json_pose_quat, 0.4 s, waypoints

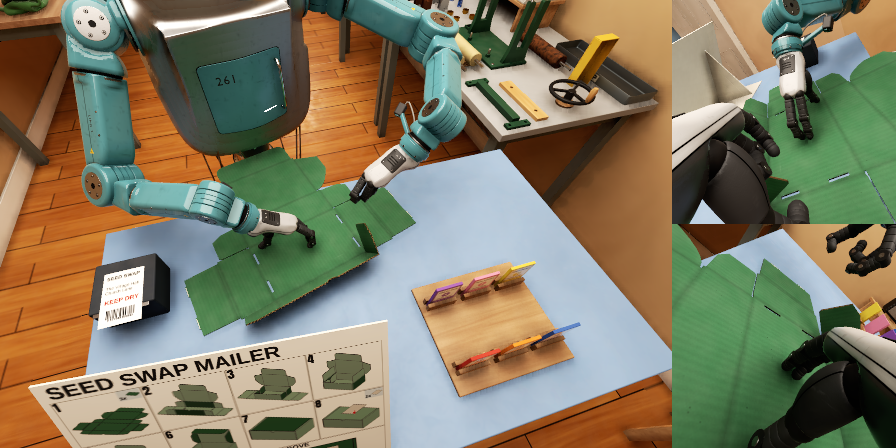R 482 -68 13, 4 5 -100, 36 93 6, 96, tips 19 -14 119, 21 99 125, 4 100 125. L 508 131 110, -22 -15 -96, -25 96 -9, 33, tips 15 -13 109, 15 -80 110, 6 -43 75. Base. Camera 887 -162 667, -50 28 -82, 49 87 0
{"right": {"position": [0.482, -0.068, 0.013], "rotation": [0.015, 0.184, 0.982, 0.029], "gripper": 0.096, "thumb": [0.019, -0.014, 0.119], "index": [0.021, 0.099, 0.125], "middle": [0.004, 0.100, 0.125]}, "left": {"position": [0.508, 0.131, 0.110], "rotation": [0.118, 0.119, -0.984, 0.062], "gripper": 0.033, "thumb": [0.015, -0.013, 0.109], "index": [0.015, -0.080, 0.110], "middle": [0.006, -0.043, 0.075]}, "base": [0.000, 0.000, 0.000]}

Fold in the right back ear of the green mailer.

{"right": {"position": [0.481, -0.073, -0.005], "rotation": [0.002, 0.187, 0.982, -0.001], "thumb": [0.020, -0.013, 0.120], "middle": [0.001, 0.099, 0.128]}, "left": {"position": [0.474, 0.135, 0.090], "rotation": [0.108, -0.027, -0.993, 0.040], "gripper": 0.036, "thumb": [0.015, -0.011, 0.112], "index": [0.015, -0.081, 0.113]}}
